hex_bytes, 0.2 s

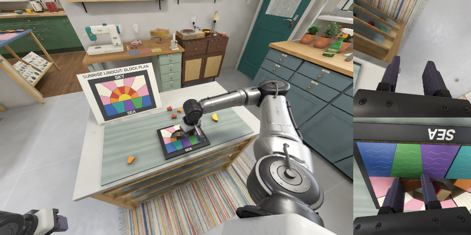R 68 527 368, 0 100 0, -84 0 -54, 32. L -378 501 -14, -1 100 0, -77 -1 -64, 42. Base. Head -60 47. Camera 1321, 0 74 68, 100 0 0

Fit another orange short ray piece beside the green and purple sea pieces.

8157E7820800800800BA28008008008008008008D4800800800800800
